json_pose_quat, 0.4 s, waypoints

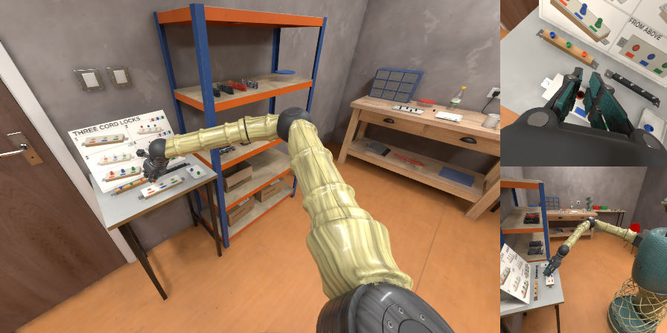R 938 -114 81, 60 22 -77, 35 -94 0, 15. Camera 120 -54 606, 65 -50 -57, -61 -79 0
{"arm": {"position": [0.938, -0.114, 0.081], "rotation": [0.060, -0.926, -0.166, -0.333], "gripper": 0.015}}

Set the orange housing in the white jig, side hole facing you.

{"arm": {"position": [0.931, -0.084, 0.067], "rotation": [0.090, -0.911, -0.240, -0.324], "gripper": 0.010}}
